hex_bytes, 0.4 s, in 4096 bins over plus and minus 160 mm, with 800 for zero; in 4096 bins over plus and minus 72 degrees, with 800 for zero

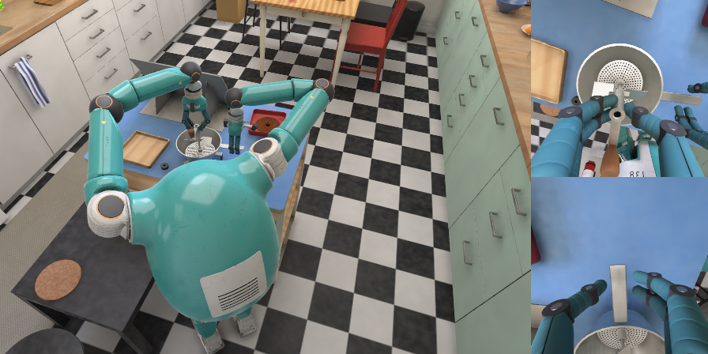R -86 943 970, -1 100 1, -12 0 -99, 35, tips 0 -26 145, 12 26 146, -12 25 147. L -238 866 992, -3 100 -3, 100 3 -4, 8, tips 0 13 144, 12 -10 145, -12 -13 146. Base. Camera 1031, 2 76 65, 100 -3 0

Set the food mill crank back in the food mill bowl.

7FF7FF804800800800F5E80087A7DE8007917E98007967EA80E80DA1F800800800FFF800800800800800800800800800800800800
